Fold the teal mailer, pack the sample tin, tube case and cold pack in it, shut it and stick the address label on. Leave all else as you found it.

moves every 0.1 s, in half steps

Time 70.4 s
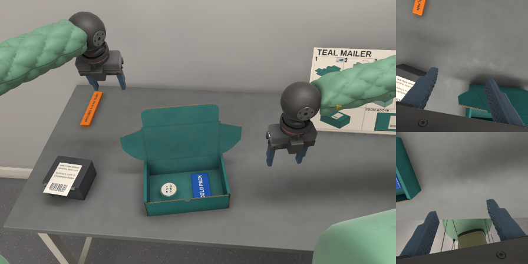C547 R557682388500600500599500511070e678590382 L435657440502597526600498499068e376588313

L436562570510502501500e516546542
L438566567510502501500e517544541
L442568564510504501500e520550545
L442568564510504501500e523554550
L442570564510502501500e527554552
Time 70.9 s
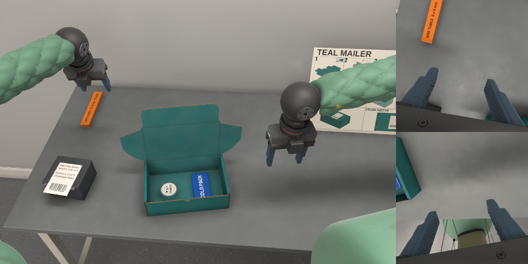C547 R557682388500600500599500511070e678590382 L417675458503594533600498496068e379599320

L442570564510502501500
L443568563510502501500
L442570564508504502500
L443570566509504503500e546568563
L443570563510502501500e551568563
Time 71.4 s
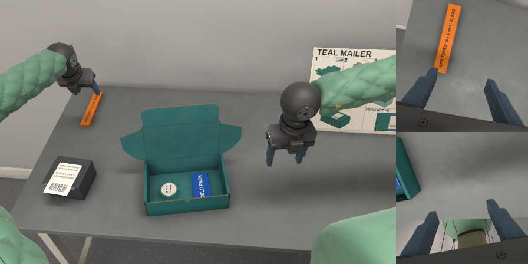C547 R557682388500600500599500511070e678590381 L401693476503592540600499493068e385612330

L448572560510502501500
L454576554
L469570537
L487560516
L499534503
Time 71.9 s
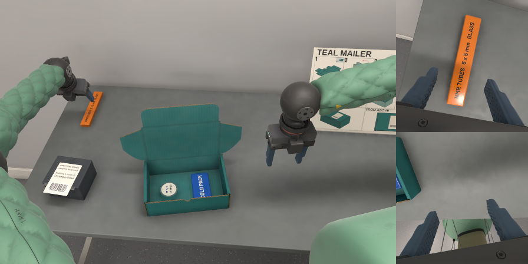C547 R557682388500600500599500511070e678590381 L390712488504590543600499492068e394628340

L501510497503500501500
hold
hold
L507522500e534530530
L508548502e542544535
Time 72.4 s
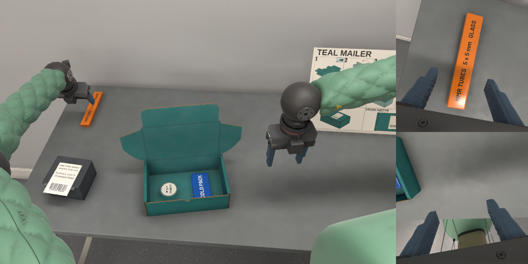C547 R557682387500600500599500511070e678590381 L390715488504590544600500492068e395630341

L508564502e547554539
L504564499
L503550498
L504538495
L502516496
